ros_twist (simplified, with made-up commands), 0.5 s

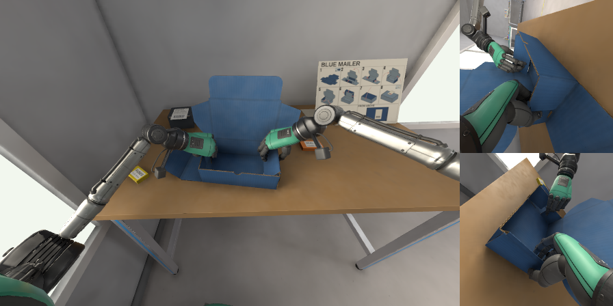R 576 -51 46, 25 1 -97, 1 100 1, 27, tips 15 28 124, 21 71 126, 4 70 125, -13 67 121, -28 68 109. L 565 175 42, 62 0 -79, -4 100 -3, 0, tips 13 -40 124, 18 -53 125, 6 -45 63, -10 -43 56, -22 -42 50. Base. Camera 155 16 419, 74 15 -65, 18 -98 -3

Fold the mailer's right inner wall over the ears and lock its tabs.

right_twist: {linear: {x: 0.001, y: -0.009, z: -0.008}, angular: {x: 0.00, y: -0.40, z: 0.00}}
right_gripper: {position: 0.009}
right_thumb: {thumb_x: 0.002, thumb_y: 0.012, thumb_z: -0.007}
right_index: {index_x: -0.001, index_y: -0.012, index_z: -0.006}
right_middle: {middle_x: 0.001, middle_y: -0.009, middle_z: -0.004}
right_ring: {ring_x: 0.000, ring_y: -0.003, ring_z: -0.002}
right_little: {little_x: 0.000, little_y: -0.005, little_z: 0.000}
left_twist: {linear: {x: 0.000, y: 0.001, z: 0.001}, angular: {x: 0.00, y: 0.00, z: 0.00}}
left_gripper: {position: 0.000}
left_thumb: {thumb_x: 0.000, thumb_y: 0.000, thumb_z: 0.000}
left_index: {index_x: 0.000, index_y: 0.000, index_z: 0.000}
left_middle: {middle_x: 0.000, middle_y: 0.000, middle_z: 0.000}
left_ring: {ring_x: 0.000, ring_y: 0.000, ring_z: 0.000}
left_little: {little_x: 0.000, little_y: 0.000, little_z: 0.000}
cmd_vel: {linear: {x: 0.000, y: 0.000}, angular: {z: 0.000}}
